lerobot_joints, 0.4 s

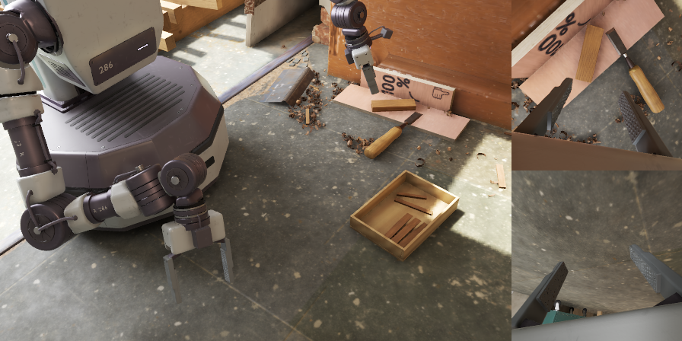R joints 20 22 -36 111 2 -110 46, 505 -215 103, 34 -34 -88, 31 92 -24, 104. L joints 92 80 -117 93 -51 -15 -45, 441 578 120, 28 19 -94, 56 -83 0, 75. Torso joints 16. Camera 980 -510 862, -52 54 -66, 77 63 -10
{"right_j1.pos": 20.5, "right_j2.pos": 21.5, "right_j3.pos": -36.1, "right_j4.pos": 111.2, "right_j5.pos": 2.1, "right_j6.pos": -109.7, "right_j7.pos": 45.8, "right_grip.pos": 100, "left_j1.pos": 91.6, "left_j2.pos": 80.5, "left_j3.pos": -116.8, "left_j4.pos": 93.1, "left_j5.pos": -50.7, "left_j6.pos": -15.5, "left_j7.pos": -45.3, "left_grip.pos": 72, "t1.pos": 15.7}

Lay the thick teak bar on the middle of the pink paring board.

{"done": true}
